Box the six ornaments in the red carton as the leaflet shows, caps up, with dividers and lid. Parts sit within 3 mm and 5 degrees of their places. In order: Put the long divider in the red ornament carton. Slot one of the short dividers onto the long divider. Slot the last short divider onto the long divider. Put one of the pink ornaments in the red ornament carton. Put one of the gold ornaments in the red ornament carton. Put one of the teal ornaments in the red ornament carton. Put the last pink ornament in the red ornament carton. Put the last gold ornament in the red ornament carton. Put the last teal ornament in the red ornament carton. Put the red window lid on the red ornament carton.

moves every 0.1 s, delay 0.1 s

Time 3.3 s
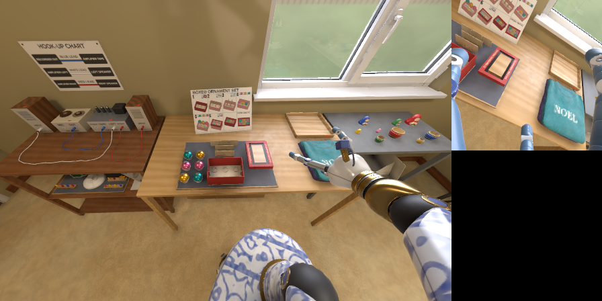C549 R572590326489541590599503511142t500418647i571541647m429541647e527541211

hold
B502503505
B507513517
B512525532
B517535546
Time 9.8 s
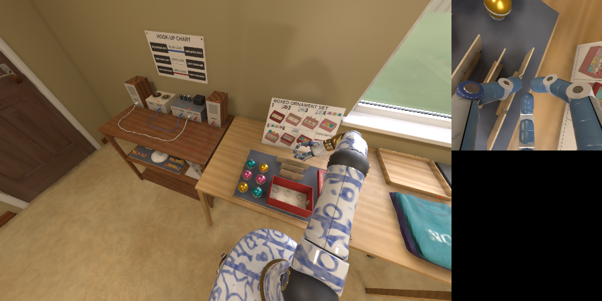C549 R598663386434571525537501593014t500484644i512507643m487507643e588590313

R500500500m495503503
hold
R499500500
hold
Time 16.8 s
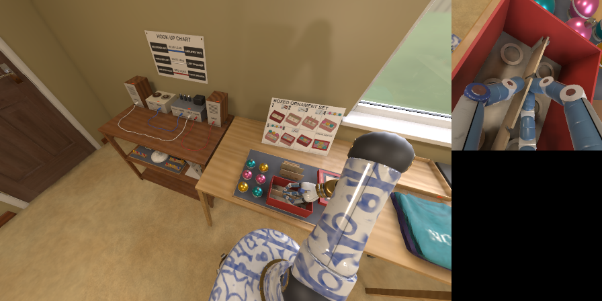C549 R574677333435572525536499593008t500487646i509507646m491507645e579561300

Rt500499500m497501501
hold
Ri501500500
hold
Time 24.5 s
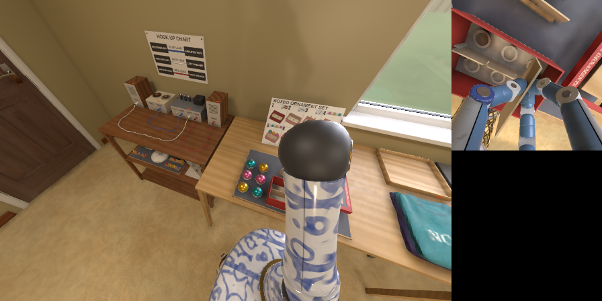C549 R588655334505599512593500463000t500492646i505504645m495504645e533544288

R500502500
R500504500
R500508500
R500513500e500506510
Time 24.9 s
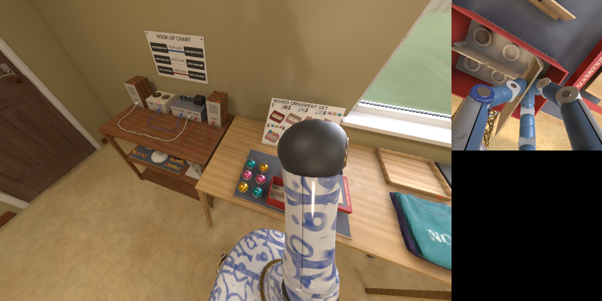C549 R587657334503599510593500464000t500492646i505504645m495504645e533545289

R500518500e501508513
R500521500e504509513
R501521500
R500522500
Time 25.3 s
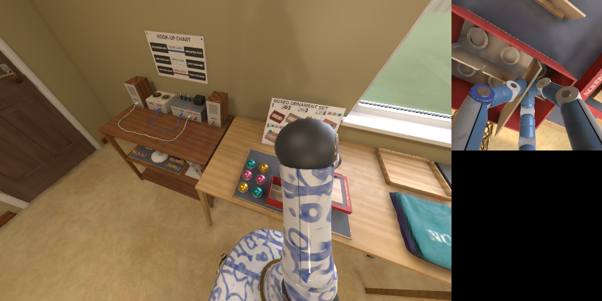C549 R587665334503599510593500464000t500492646i505504645m495504645e534548294

R500520500
R500513499
R500505500
R500501500
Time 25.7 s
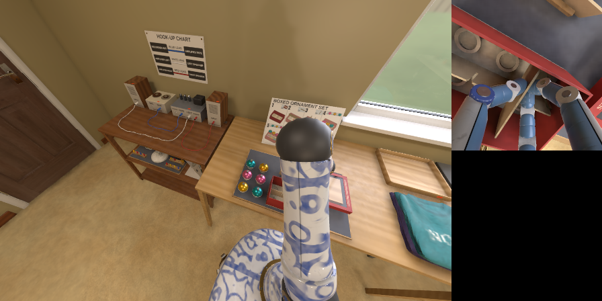C549 R587673334503599510593500464000t500492646i505504645m495504645e536552299

hold
hold
Rt500520487i477485480m523486481
Rt500507497i491494495m509495495
R501500500t500499500i501500500m499500500
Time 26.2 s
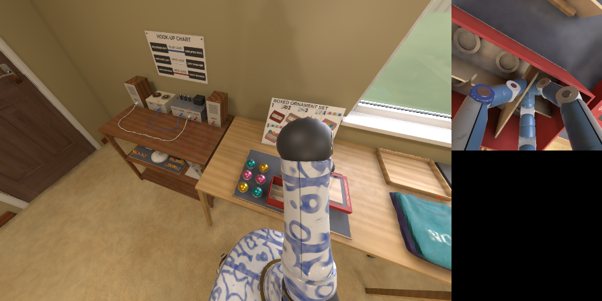C549 R587673334504599510593500464000t500492646i505504645m495504645e537552299

Rt500499500i501501500m499501500
R500500500t500499499i501501499m499501499
Rt500499499i501501499m499501499
Rt500497499i503501499m498501499
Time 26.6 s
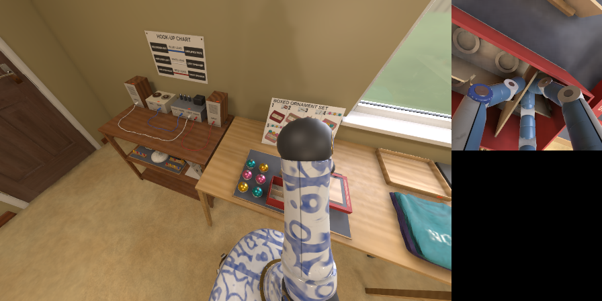C549 R588674334503599510593500464004t500489647i507506646m493506646e537552300

Rm498501500
hold
Ri503501501m497501501
Ri503501501
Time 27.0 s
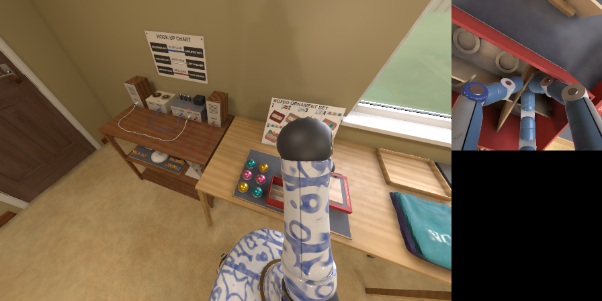C549 R588674334504599510593500464008t500486646i509507645m491507645e537552300

Ri503501501m498500501
Rt500500501i503501501
R501500500
hold
Ri502501501
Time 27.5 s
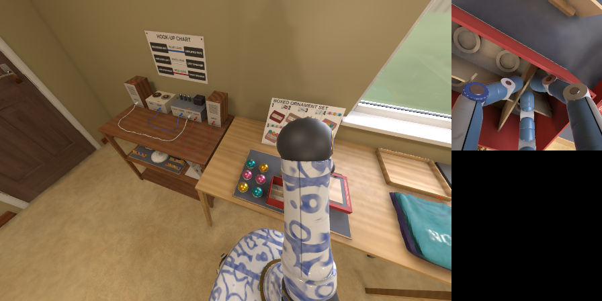C549 R588674334504599510593500464012t500486646i512507646m488507646e537552300

hold
hold
R500487499
R500476500500499500500
R500475503500494500500t500499500i500499500m499500500
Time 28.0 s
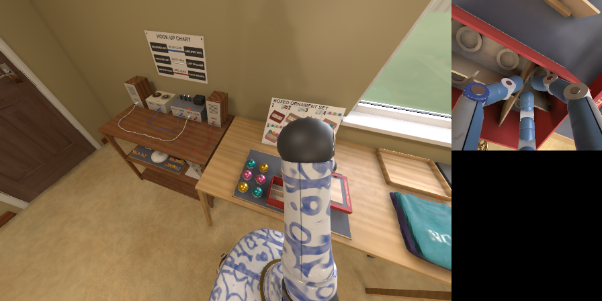C549 R588670334504599511593500464013t500486647i513508647m489507646e536551298

R500480508500489500500t500498500i501500500m498501501
R499488511500485500500
R499495512500483501500
R499499513500483501500
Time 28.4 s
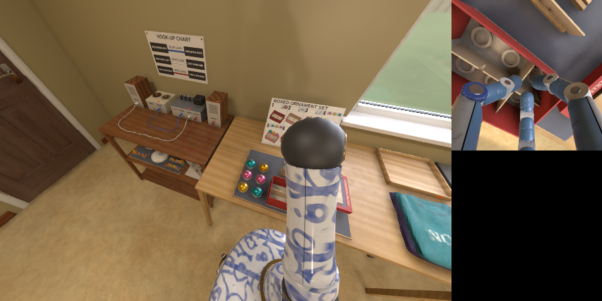C549 R587662338502599512598501482015t500484647i514508647m487508647e536547293

R499501513500483500500t500499500m499500500
R499501512500483500500e504505507
R499501512501483500500m499501500
R499502512501483500500
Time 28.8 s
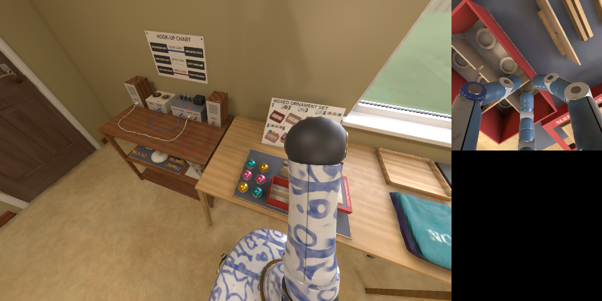C549 R587663344498599511600501509017t500483647i514508647m486508647e539548296

R499502512500484500500t500499500i501501500m499501500
R499501513500484500500
R499501513501483501500m499500500
R499501512501483501500
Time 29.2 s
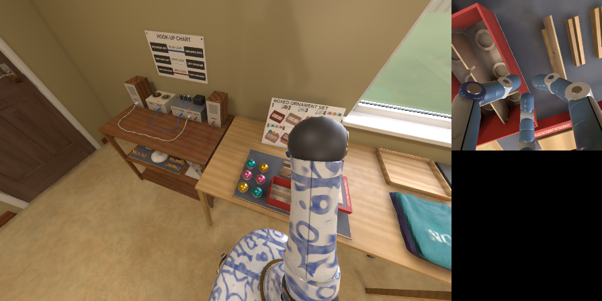C549 R586663349495599511594501534019t500483647i515509647m485509647e542550298

R499502512500483500500t500499500i501500500m499500500
R499502512500483500500
R499501512501483500500m499501500
R499501513501483500500i501501500
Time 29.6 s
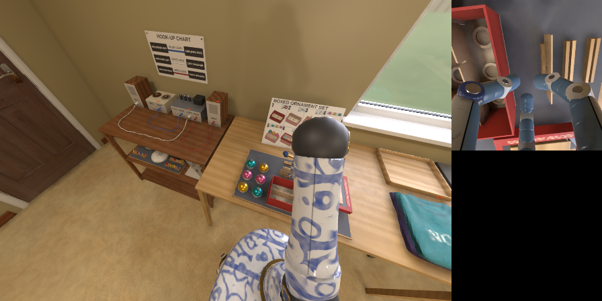C549 R585664355492599510581501558020t500482647i516509647m485509647e545553301

R499501513500483500500t500499500m499501500
R499501512500483500500
R500501512501484501500e504508508
R499502512500483501500e504509509
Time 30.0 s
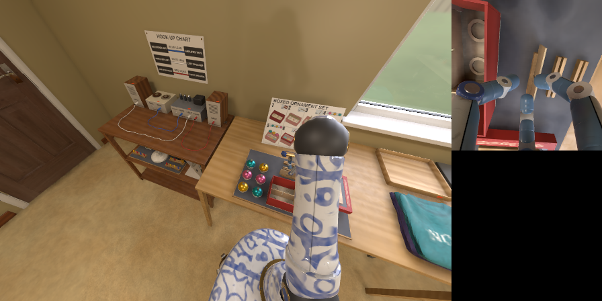C549 R585665360489599508564501577022t500481647i516510647m484510647e548555304

R499502513500483500500t500499500i501500500m499500500
R499501513501483500500
R498501511501485500500
R500501507500491500500
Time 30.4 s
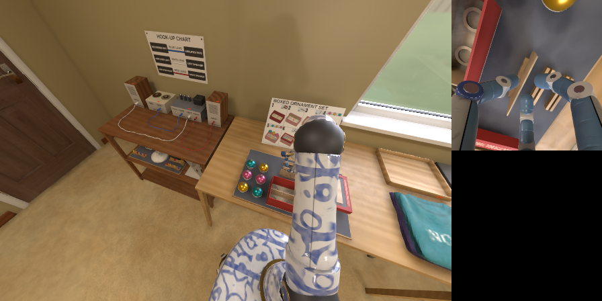C549 R584666366487599506541500591023t500480647i517510647m483510647e550559308

hold
hold
hold
R500510500t500501500i499500500m501500500
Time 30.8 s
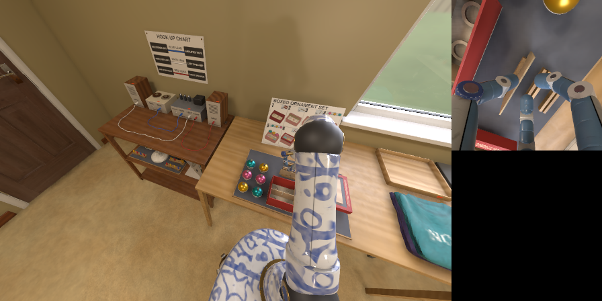C549 R584666367487599505536500593024t500480647i517510647m483510647e551560309

R500520501
R501523501t500504499i495497498m505497498
R501521500501500500500t500503500i497498500m503498500
R500512499t500505500i496497500m504497500
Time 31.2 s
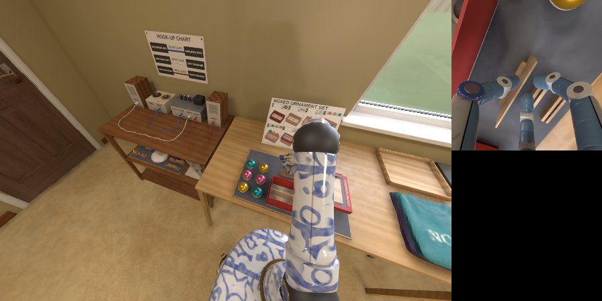C549 R584674367487599505537500593019t500482646i515509646m485509646e552564311

R500503498i497498501m503498501
Rt500505500i496498500m504498500
Rt500505500i495498500m505497500
R499500500t500505500i495497500m505497500
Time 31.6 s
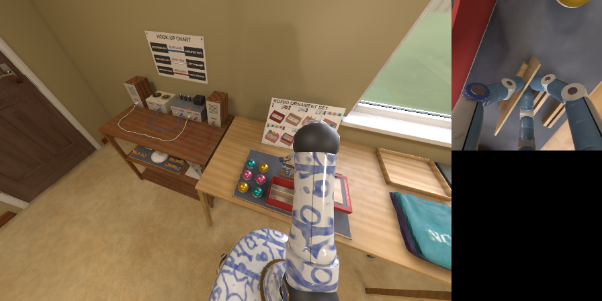C549 R584676367487599506537500593009t500487647i511506647m489506647e553565312

Rt500505500i495497500m505497500
Rt500500499i495497499m500500499
Rt500506497i492495495m508495495
Rt500517490i481488485m520487485
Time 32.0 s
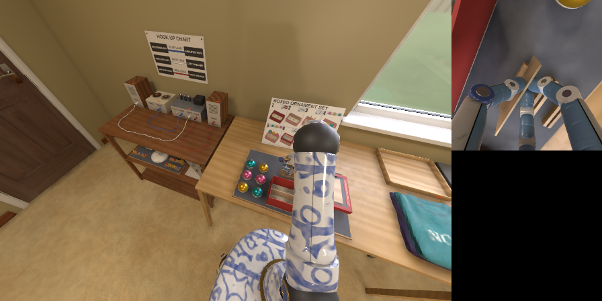C549 R584676367487599506537500593004t500489647i507505648m492505647e553564312

Rt500526483i472483474m530482474
R500498500t500528480i470482471m531481471
R500492500t500527481i470482471m531482471
R501484500t500526482
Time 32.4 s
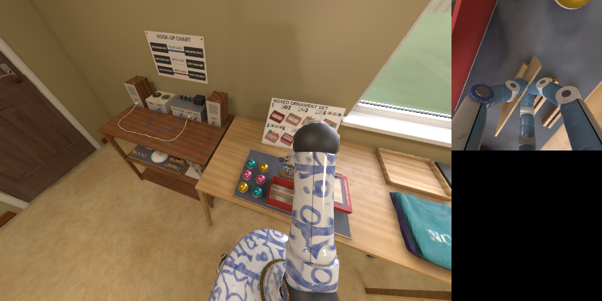C549 R584676367487599505537500593000t500492646i505504645m495504645e552564312

R501472500500501500500
R500462499
R499460497500505500500e490483485
R497465494500510500500
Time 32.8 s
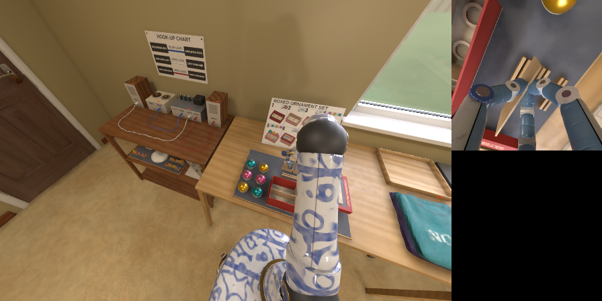C549 R584662367487599506538499592000t500492646i505504645m495504645e551559307

R496476492500513500500
R496486490500516500500
R495493489500517500500
R495497489500517500500
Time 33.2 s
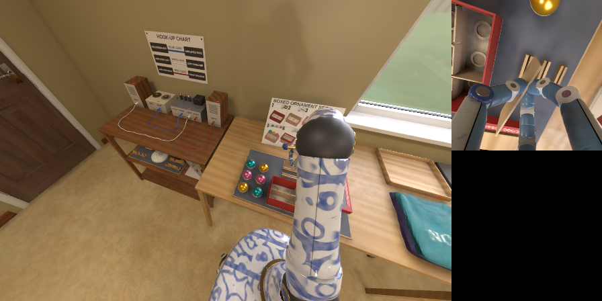C549 R583653363489599509557499582000t500492646i505504645m495504645e547552301

R495499489499517500500
R496499490499518500500
R496500490500517500500
R495501489500517500500
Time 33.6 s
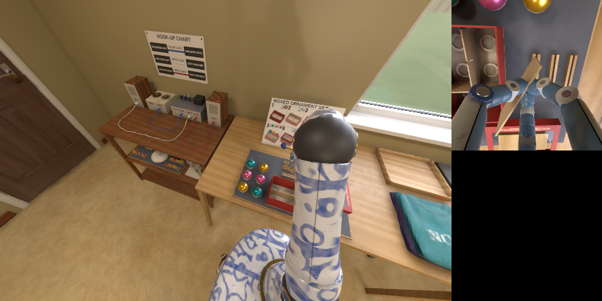C549 R581652358492599511577500563000t500492646i505504645m495504645e543549296

R495500489500517500500
R495501490500517500500
R496501490500517500500
R495501489500517500500
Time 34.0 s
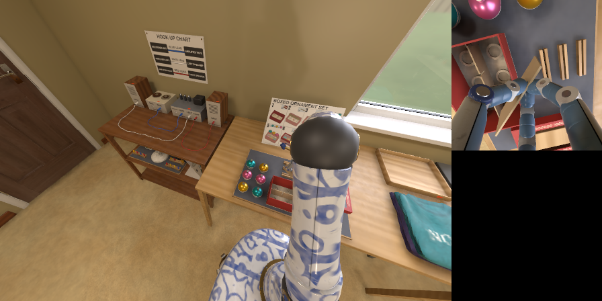C549 R579653353495599513591500541000t500492646i505504645m495504645e539546293

R495500489500517500500
R495500490500517500500
R495501490500517500500e488498494
R495501489500517500500
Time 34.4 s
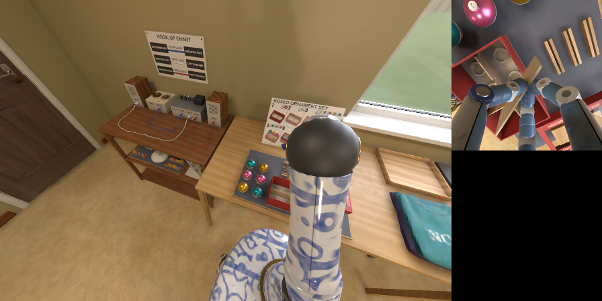C549 R577653349498599514599500515000t500492646i505504645m495504645e536544289

R495501490500516500500
R496501490499517500500
R495500490499517500500
R495500490500517499500
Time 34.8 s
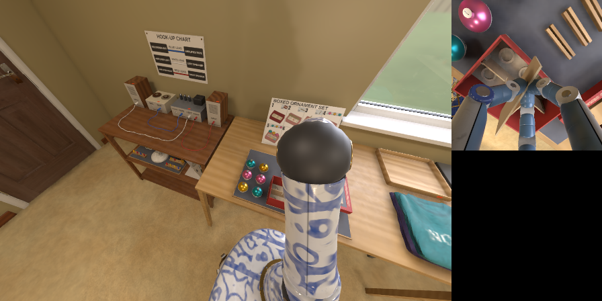C549 R575653344502599514599500488000t500492646i505504645m495504645e531543286

R496501489500517499500
R496501490500516500500
R497500495500509500500
R499500498
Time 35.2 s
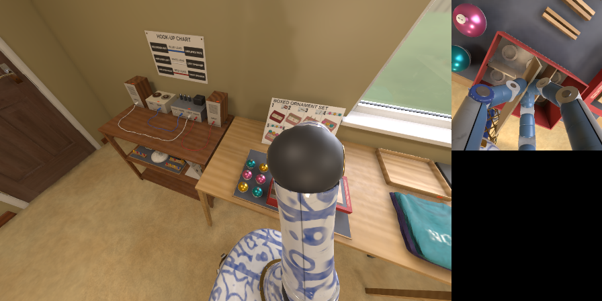C549 R573654340505599513594500465000t500492646i505504645m495504645e527542283

hold
hold
R500503501499500502500
R500507501498499503500
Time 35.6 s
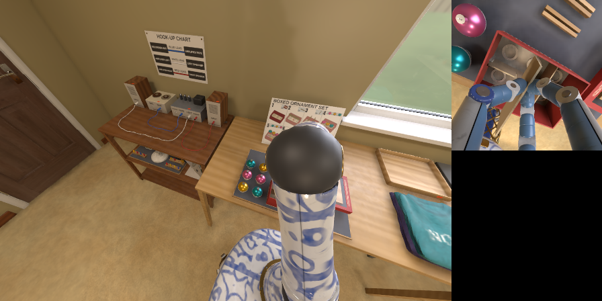C549 R573654340505599513593500464000t500492646i505504645m495504645e526542283

R500508501
R500508500
R500513500
R500518500
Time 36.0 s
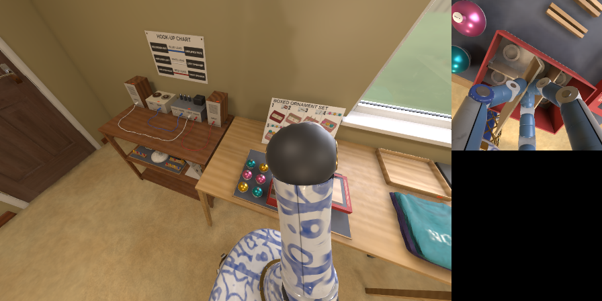C549 R573658340503599511594501465000t500492646i505504645m495504645e528544286

R500521500
R500522500
R500522500
R500520500e502510514
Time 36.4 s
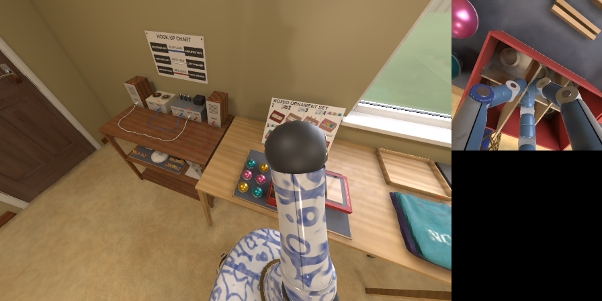C549 R573668340503599511594501465000t500492646i505504645m495504645e529548292

R500514500
R500508500
hold
hold
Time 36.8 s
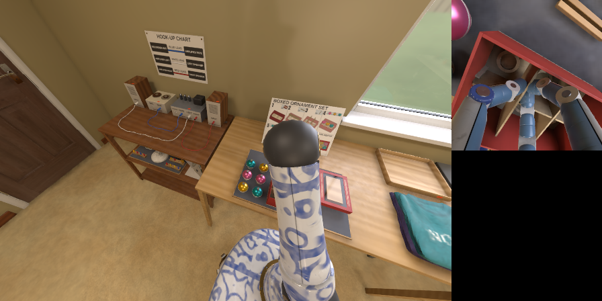C549 R573674340503599511594501465000t500492646i505504645m495504645e529551297

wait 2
Rt500520487i476485480m524485480
Rt500507496i491495494m509494494
Rt500499500i501500500m499500500
Rt500499500i501501500m499501500
Rt500499500i501501500m499501500
